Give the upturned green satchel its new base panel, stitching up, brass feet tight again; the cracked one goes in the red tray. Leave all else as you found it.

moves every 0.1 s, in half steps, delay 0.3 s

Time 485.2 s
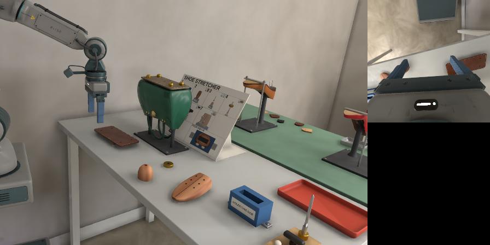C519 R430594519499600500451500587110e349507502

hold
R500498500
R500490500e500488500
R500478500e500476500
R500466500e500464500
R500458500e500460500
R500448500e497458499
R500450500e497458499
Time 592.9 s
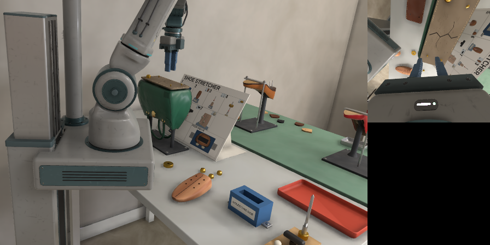C519 R488555568500600500550500587033e497467486

R440540572502532499500e478530581
R457548549502522499500e470518561
R479546523e472506534
R496534506503504501500e480500514
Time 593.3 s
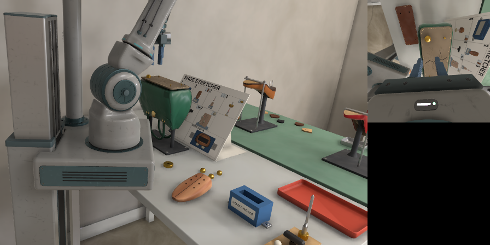C519 R472555588500600500577500564033e494473506

R502518499e491498504
R502504499500500500500
hold
hold
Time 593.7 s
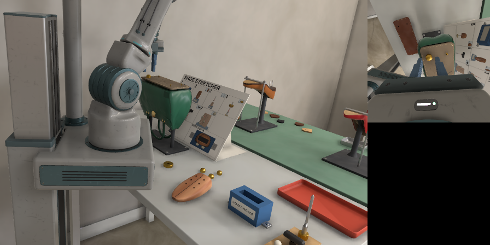C519 R466564595500600500583500555033e488475515

hold
R501510497
R501522497e493500503
R499526498e489500504
R497522499e490500506
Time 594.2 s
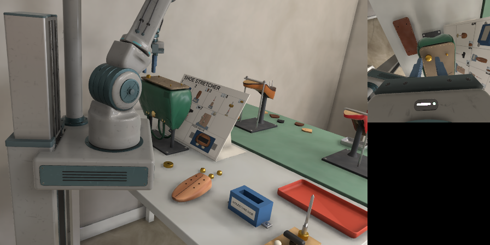C519 R466565595500600500583500555033e488475515

R500512500
hold
hold
hold
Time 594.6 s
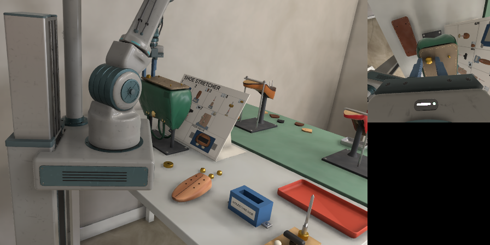C519 R466570594500600500583500555033e486475516

R500500500500450500467
R500500500500400500500
R502500499500380500500e541520501
R501500497499378498500
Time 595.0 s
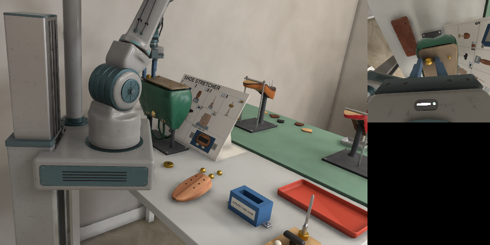C519 R466570594500600500581500558033e486475516

R501500497499378498500e545526506
R502500499499378498500
R500502500498378501500
R500502500498378501500e544534509
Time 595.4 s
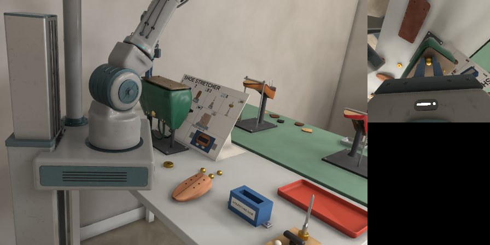C519 R466570594500600500519500598019e493479517

R500502500497378499500
R500502500497378499500e543540511
R500502500499378498500
R500502500498378501500e541544512
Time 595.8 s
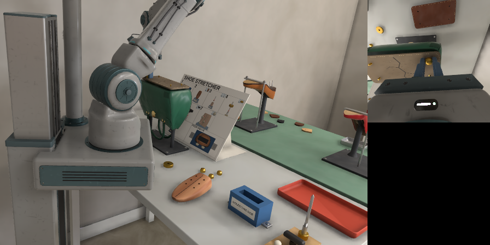C519 R466570594500600500427500568019e502485518

R500502500497378499500
R500502500499378498500e533546513
R500502500500378500500
R500502500500376500500e528546513
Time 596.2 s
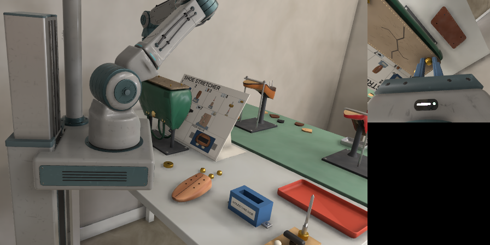C519 R466570594500600500401500486019e511493520

R500502500499378498500e525546514
R499502498499378498500
R499502498499378498500e520544514
R499502498499378498500
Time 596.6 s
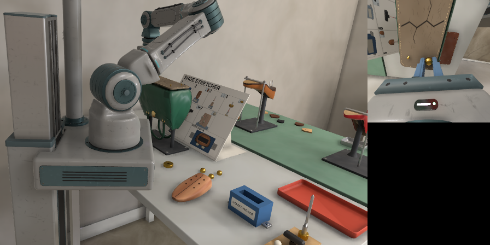C519 R466570594500600500450500413019e517502522

R499502498498378501500e514542514
R499502498498376501500
R499502498497376499500e509538514
R499502498499394498514
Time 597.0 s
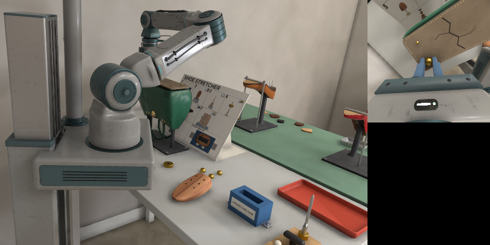C519 R466570594500600501525500403018e522511525

R499502498500478500511e502512506
R499502498500568500500
R497500499500612500500e490468491
R499500498500622500500
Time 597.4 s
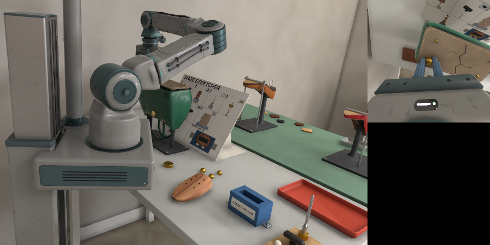C519 R466570594500600501591500458030e524518527

R500500500501622502500e486462490
R500498500501622502500
R500500500501622502500e483462489
R500500500500622500500
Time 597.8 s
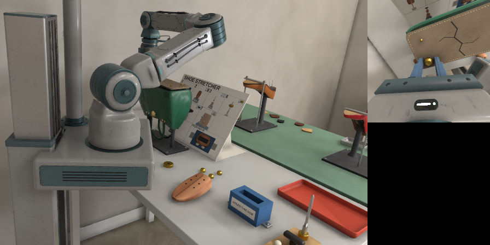C519 R466570594500600500544500410030e522513526

R500500500500622500500e479460489
R500498500502624499500
R502498499503622501500e475460486
R499498498501622502500
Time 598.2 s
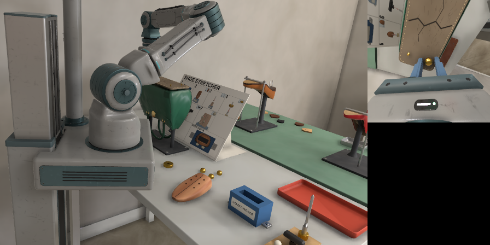C519 R466570594500600500448500415030e518504523

R499500498501622502500e470462490
R500498500500622500500
R500500500501622502500
R500500500503622501500e462462489
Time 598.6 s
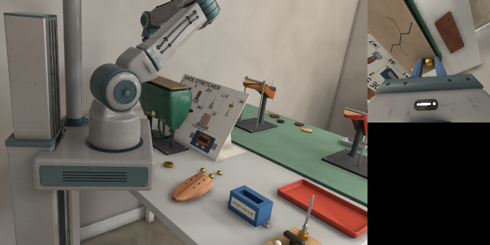C519 R466570594500600500401500488030e513495521

R500498500502622499500
R502498499500622500500e460468492
R500498500501622502500
R500500500503622501500e460472492
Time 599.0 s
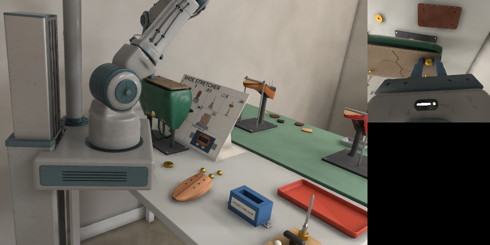C519 R466570594500600500421500561030e505487519

R500498500503622501500
R499498498501622502500
R499498498501622502500e460480496
R500500500500614500500
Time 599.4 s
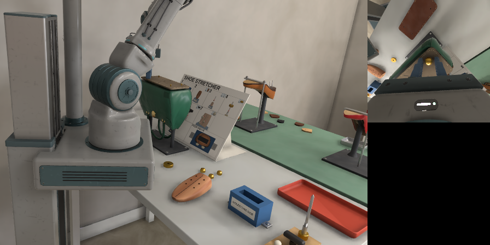C519 R466570594500600500510500599030e496480517

R502500499500572500500
hold
R500500500500504500500
R500500500
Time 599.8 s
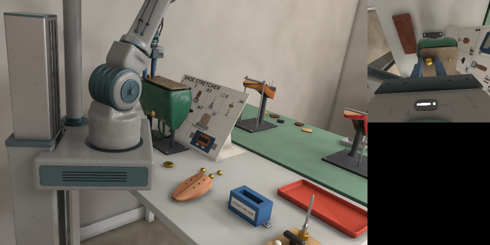C519 R466570594500600500581500559029e487476516

hold
R499498498500490500470
R499500498500450500500
R500500500500406500500
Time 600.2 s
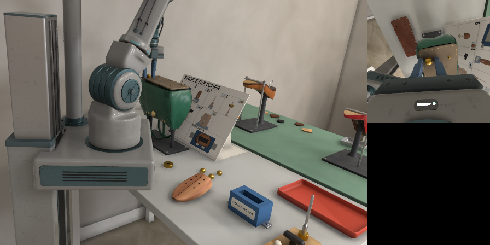C519 R466570594500600500584500555029e486475516

R500500500499382498500
R500500500499376498500
R500502500500376500500e545524504
R499502498500378500500
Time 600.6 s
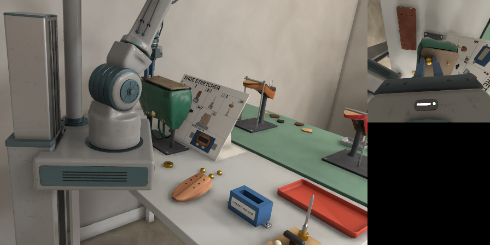C519 R466570594500600500551500586018e488476516

R499502498498378501500e548530507
R499502498497378499500
R499502498497378499500e547538510
R499502498497378499500
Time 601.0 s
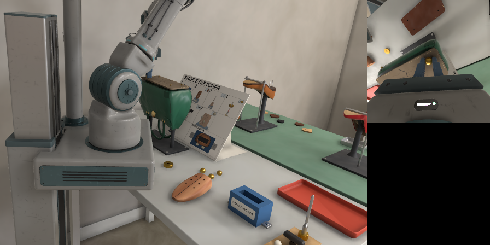C519 R466570594500600500474500597018e497480517

R499502498498378501500e543542511
R499502498498378501500
R499502498497378499500e537544514
R499502498499378498500
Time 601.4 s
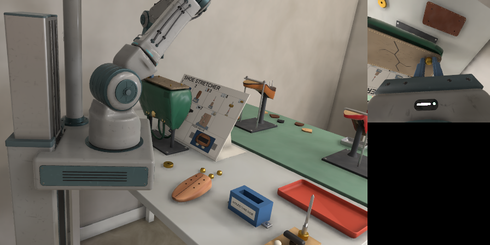C519 R466570594500600500404500530018e506488519

R499502498499378498500e533546513
R499502498499378498500
R499502498497378499500e527546513
R499502498497378499500
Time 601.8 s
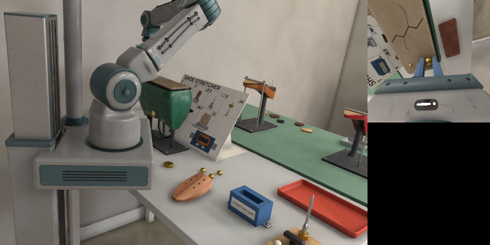C519 R466570594500600501417500444018e514496521

R499502498498378501500e520546514
R499502498500376500500
R500502500500376500500e518544513
R500502500499378498500
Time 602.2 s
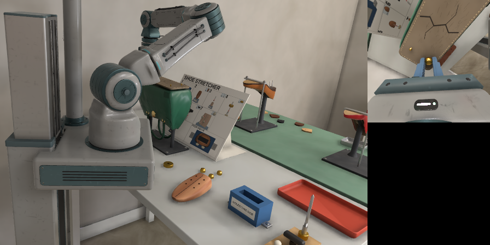C519 R466569594500600500492500400018e519505524

R500502500497378499500e512542515
R500502500497394499515
R500502500500478500511e503512503
R499502498500568500500
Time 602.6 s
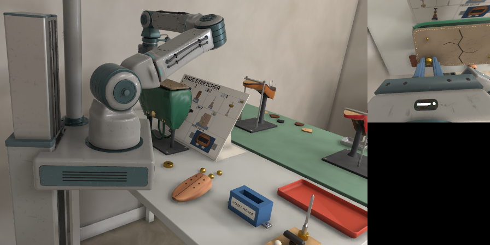C519 R466569594500600501573500432018e523514526

R499500498501612502500e489466489
R500500500501622502500
R500500500500622500500e487462488
R500498500500622500500
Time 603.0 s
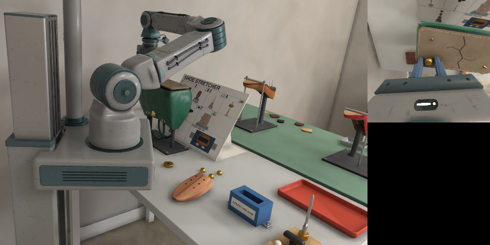C519 R466570594500600500571500430029e523516527

R499500498500622500500e483460489
R499500498501624502500
R500498500503622501500e478460487
R500498500502622499500
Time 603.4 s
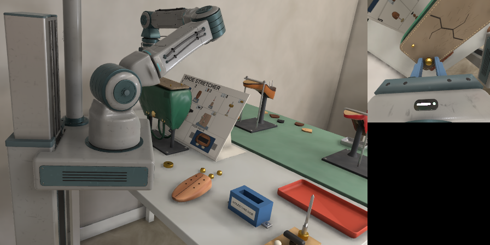C519 R466570594500600500490500401029e520507524

R500500500500622500500e472460489
R500498500501622502500
R502498499501622502500e468460489
R501498497501622502500
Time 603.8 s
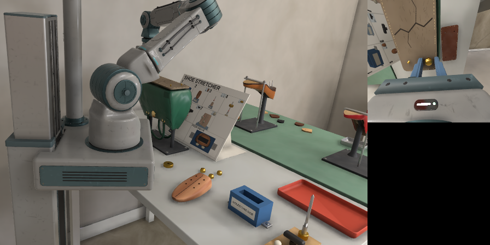C519 R466570594501600500416501446029e515498522

R500500500501622502500e464464490
R500500500500622500500
R500498500500622500500e459466492
R500498500502622499500
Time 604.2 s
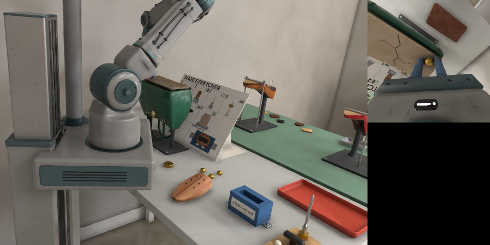C519 R466570594500600500405500532029e508490519

R499498498503622501500e460472492
R499498498501622502500
R500500500501622502500
R500500500502622499500e460478496
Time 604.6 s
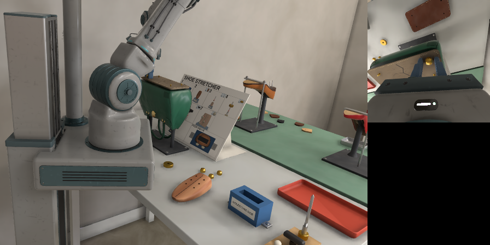C519 R466570594500600500466500594029e499482518

R500498500502622499500
R502498499501614502500
R500498500501572502500
R500500500500526500500
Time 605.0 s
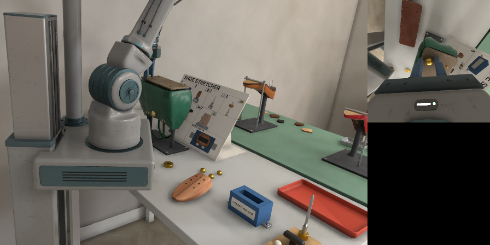C519 R466570594500600500552500585029e490477516

hold
hold
R499500498500450500470
R499500498500400500500e535514502
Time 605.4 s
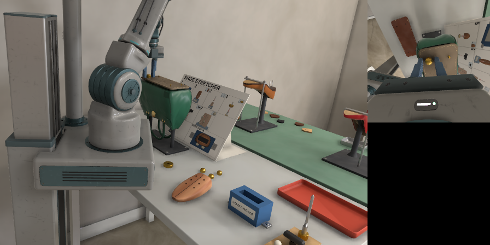C519 R466570594500600500583500555029e485475516

R502500499499380498500
R500500500499378498500e545522504
R499500498499378498500
R499500498498378501500
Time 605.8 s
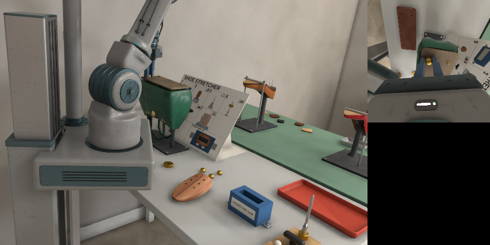C519 R466570594500600500550500587018e488476516

R499500498498378501500e546532508
R499500498497376499500
R499502498497378499500e545538511
R499502498497378499500
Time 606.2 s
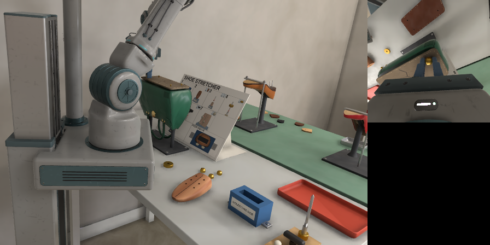C519 R466570594500600501475499597018e497480517

R499502498497378499500e543542511
R499502498497378499500
R499502498497378499500e537544514
R499502498497378499500
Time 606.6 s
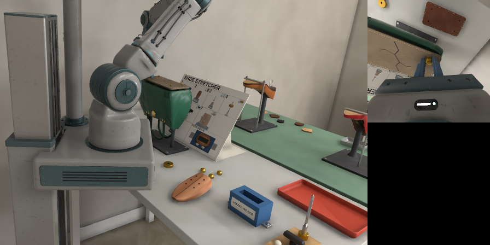C519 R466570594500600500404500530018e506488519

R499502498500378500500e530544512
R499502498500378500500
R499502498499378498500e527546513
R499502498499378498500
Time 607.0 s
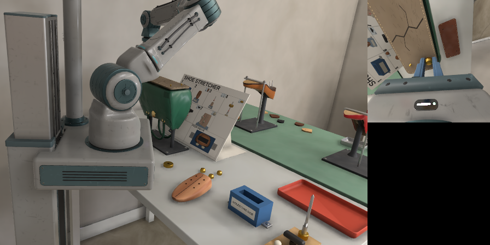C519 R466569594500600500411500454018e514497521

R499502498497378499500e521546516
R499502498498378501500
R499502498498376501500e516542513
R499502498500376500500
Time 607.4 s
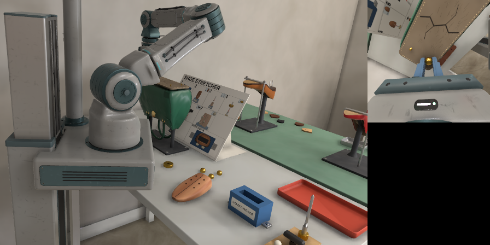C519 R466569594500600501492501400018e519506524

R499502498499378498500e511542513
R499502498499394498515
R500502500498476501511
R500502500500568500500e494482496
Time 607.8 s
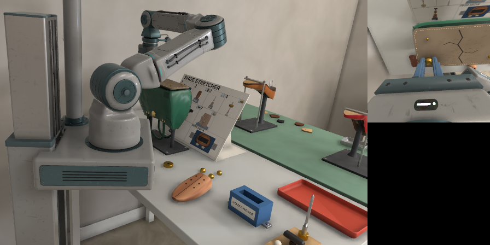C519 R466569594500600500565501424018e523514526

R497500499500614500500
R499500498500622500500e489462489
R500498500501622502500
R500500500501622502500e485462489
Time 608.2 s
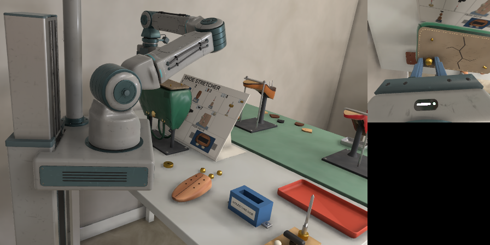C519 R466570594500600500571500430029e523516527

R500500500500622500500
R500498500500622500500e480460488
R500498500502624499500
R501500497503624501500e476460488
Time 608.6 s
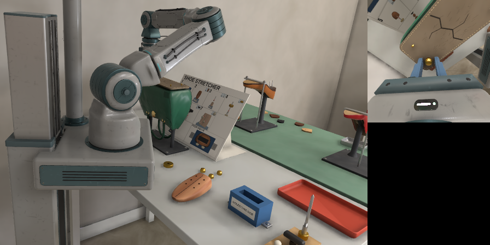C519 R466570594500600500490500400029e520508524

R499498498501622502500
R502498499501622502500e470460488
R500498500500622500500
R500500500500622500500e464460490
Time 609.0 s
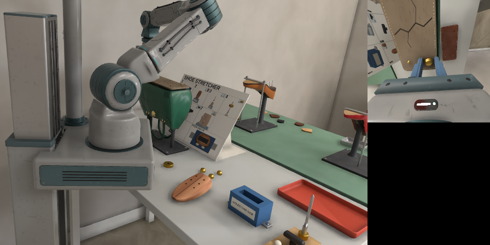C519 R466570594500600500416500446029e515499522

R500498500501622502500
R500500500503622501500e464464490
R499498498502622499500
R500498500500622500500
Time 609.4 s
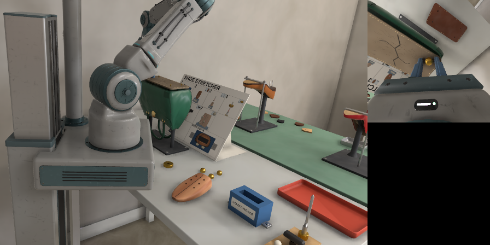C519 R466570594500600500405500532029e508490519

R500498500501620502500e460472492
R500500500503620501500
R502500499503622501500e461476493
R499498498500622500500
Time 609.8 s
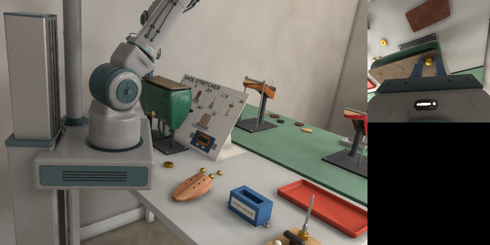C519 R466570594500600500456500590029e499482518

R499498498500622500500
R500498500503614501500e464484496
R500498500503572501500
R502500499500528500500
